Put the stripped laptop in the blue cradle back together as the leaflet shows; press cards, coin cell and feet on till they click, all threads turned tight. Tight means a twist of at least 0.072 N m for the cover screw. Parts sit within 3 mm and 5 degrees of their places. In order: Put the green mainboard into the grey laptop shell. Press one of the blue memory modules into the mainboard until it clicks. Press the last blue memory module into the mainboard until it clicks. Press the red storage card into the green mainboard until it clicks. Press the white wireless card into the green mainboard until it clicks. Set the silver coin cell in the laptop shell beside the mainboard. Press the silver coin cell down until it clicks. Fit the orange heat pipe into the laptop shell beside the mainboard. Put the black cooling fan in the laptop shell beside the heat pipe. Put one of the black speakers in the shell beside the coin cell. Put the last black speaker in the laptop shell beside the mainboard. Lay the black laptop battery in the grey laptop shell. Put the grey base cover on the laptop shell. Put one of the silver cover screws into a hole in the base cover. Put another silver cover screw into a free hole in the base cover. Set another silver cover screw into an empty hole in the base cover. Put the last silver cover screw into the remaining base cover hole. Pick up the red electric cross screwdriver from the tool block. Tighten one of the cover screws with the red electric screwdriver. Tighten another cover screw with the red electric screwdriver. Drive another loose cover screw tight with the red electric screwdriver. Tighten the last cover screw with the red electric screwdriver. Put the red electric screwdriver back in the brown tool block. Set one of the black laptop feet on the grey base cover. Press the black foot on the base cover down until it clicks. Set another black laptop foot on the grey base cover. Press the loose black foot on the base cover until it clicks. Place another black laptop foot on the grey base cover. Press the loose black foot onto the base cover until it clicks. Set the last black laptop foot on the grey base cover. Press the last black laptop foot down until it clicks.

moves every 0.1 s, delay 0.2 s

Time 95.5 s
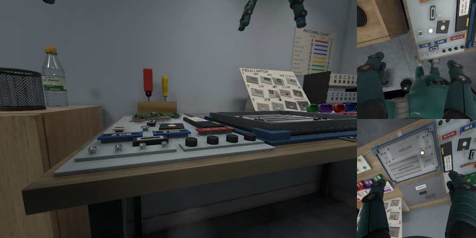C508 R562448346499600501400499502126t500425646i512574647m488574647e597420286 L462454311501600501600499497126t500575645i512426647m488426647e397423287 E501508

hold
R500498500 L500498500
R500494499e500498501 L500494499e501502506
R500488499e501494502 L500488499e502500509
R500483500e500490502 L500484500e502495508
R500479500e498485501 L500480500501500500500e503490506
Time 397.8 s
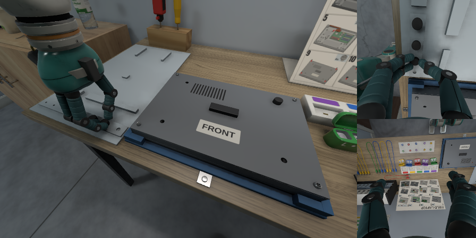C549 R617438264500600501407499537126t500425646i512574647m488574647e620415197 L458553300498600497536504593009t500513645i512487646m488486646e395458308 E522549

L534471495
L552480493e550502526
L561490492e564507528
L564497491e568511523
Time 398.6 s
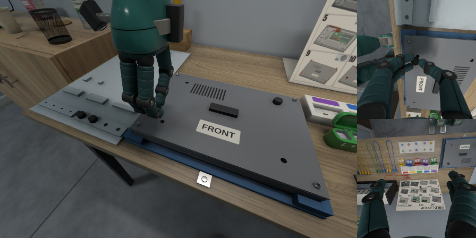C549 R617438264500600501407500537126t500425646i512574647m488574647e619415197 L497539294498600497536504593009t500513645i512487646m488486646e436459322 E522549

L559500476e563509491
L558501474e561508485
L554503474
L549503477
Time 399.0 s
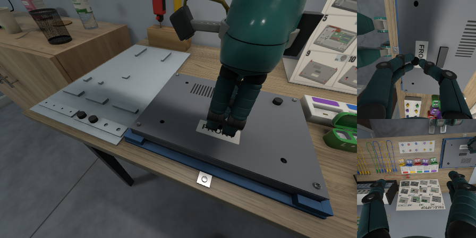C549 R617438264500600501407499537126t500425646i512574647m488574647e619415197 L521538286498600497537503593009t500513645i512487646m488486646e458462320 E522549

L533508484
L518509492
L507507497
hold
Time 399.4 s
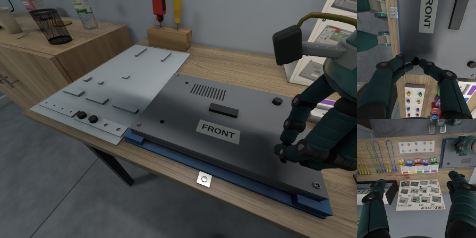C549 R617438264500600501407499537126t500425646i512574647m488574647e619415197 L542541276498600497537503593009t500513645i512487646m488486646e479467311 E522549

hold
hold
hold
hold
hold
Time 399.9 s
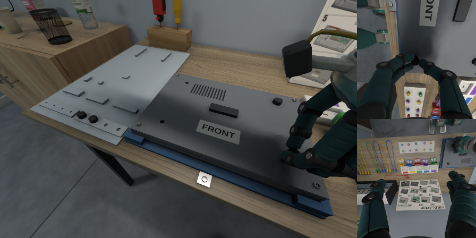C549 R617438264500600501407499537126t500425646i512574647m488574647e619415197 L543542275499600497537503593009t500513645i512487646m488486646e480467311 E522549

L500505501
L500510501
L500510501
L501507501
hold
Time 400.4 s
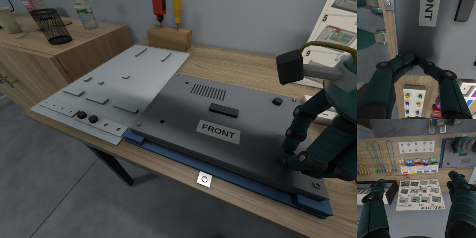C549 R617438264500600501407499537126t500425646i512574647m488574647e619415197 L543545276499600497537503593009t500513645i512487646m488486646e480468311 E522549

L500501500t500496499i500504499
hold
Li500505498
L500500500m500502500
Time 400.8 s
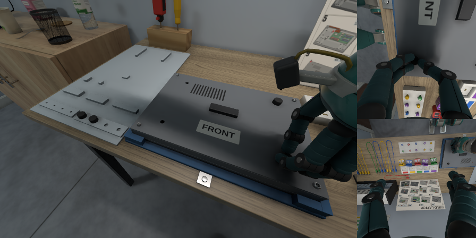C549 R617438264500600501407499537126t500425646i512574647m488574647e619415197 L543546276499600497537503593006t500511645i512488646m488489645e480469311 E522549

hold
Lt500496498i500503499
hold
L500500500
hold
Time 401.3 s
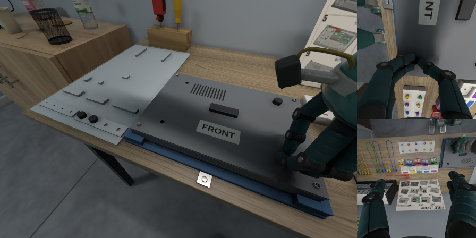C549 R617438264500600501407499537126t500425646i512574647m488574647e619415197 L543546276499600497537503593004t500510644i512489646m488489645e480469311 E522549

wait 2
Lt500498500
Lt500499500i500501500m500501500
Lt500501500i500499500m500499500
Lt500502500i500498500m500498500
Lt500504500i500497500m500497500
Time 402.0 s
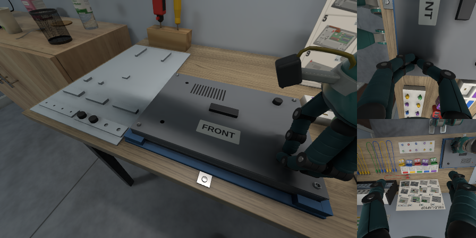C549 R617438264500600501407499537126t500425646i512574647m488574647e619415197 L543546276499600497537503593004t500510644i512488646m488489646e480469311 E522549

Lt500504500i500496500m500496500
hold
hold
Lt500503501
L500497500t500504501i500499501m500499501
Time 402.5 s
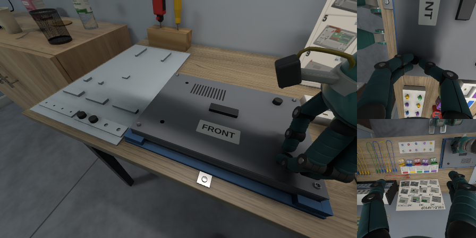C549 R617438264500600501407499537126t500425646i512574647m488574647e619415197 L543546276499600497537503593011t500513644i512485646m488485646e480469311 E522549

L499493499t500504501i500498501m500498501
L497492494
L494495488499500501500
L494499487
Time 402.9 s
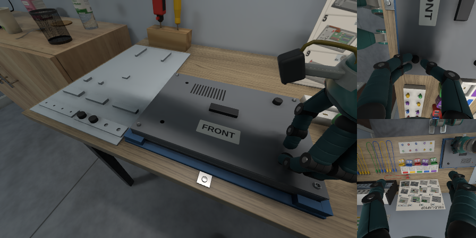C549 R617438264500600501407499537126t500425646i512574647m488574647e619415197 L543544275499600497537503593017t500517645i512483647m488483646e480468311 E522549

L496503490500500500500
L498504494
L499502497
hold
